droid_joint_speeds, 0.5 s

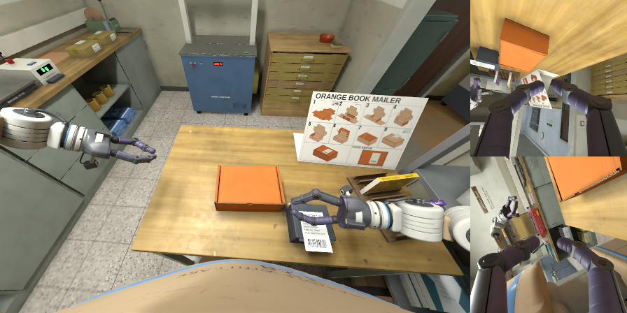R joints 66 82 -116 132 3 21 -117, 248 -160 1056, 21 94 -27, -38 -18 -91, 22, tips 0 -19 146, 0 19 147. L joints 96 75 -103 113 -38 23 -13, 398 253 1092, 26 -72 -65, 89 44 -13, 10, tips 0 13 146, 0 -13 147. Torso joints 604. Base. Head 0 52. Camera 91 0 1467, 62 0 -79, 0 -100 0

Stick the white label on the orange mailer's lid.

[0.00, 0.00, 0.00, 0.00, 0.00, 0.00, 0.00, 0.82, 0.000, 0.000, 0.000, 0.000, 0.000, 0.000, 0.00, 0.00, 0.00, 0.00, 0.00, 0.00, 0.00, 0.92, 0.000, 0.000, 0.000, 0.000, 0.000, 0.000, 0.000, -0.015, 0.008, -0.288, 0.00, 0.00]
